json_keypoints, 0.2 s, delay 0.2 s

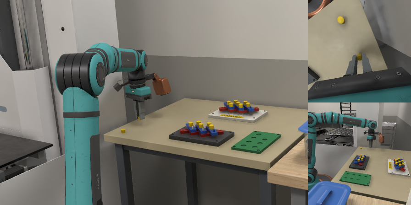R 612 391 38, 0 0 -100, 5 100 0, 15. Camera -495 -1001 549, 63 74 -25, 74 -66 -8
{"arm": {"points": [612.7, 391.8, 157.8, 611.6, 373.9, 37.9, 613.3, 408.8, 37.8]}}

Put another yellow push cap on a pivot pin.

{"arm": {"points": [613.2, 299.1, 206.3, 613.1, 288.8, 86.3, 612.3, 308.7, 86.2]}}
